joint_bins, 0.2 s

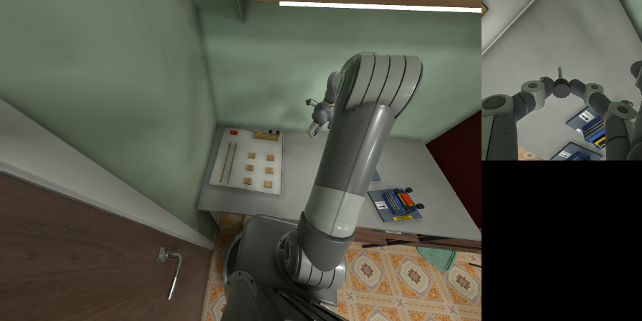R joints -4 35 -13 90 -9 63 9, 664 -69 195, 3 -3 -100, 79 -61 4, 17, tips 0 -21 175, 30 95 175, 0 19 177, -30 95 175. Torso joints 830. Base. Camera 7 173 834, 52 13 -85, 24 -97 0

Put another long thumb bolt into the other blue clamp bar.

156 126 143 129 122 125 55 3 128 128 128 128 128 128 128 128 128 128 128 128 128 128 128 128
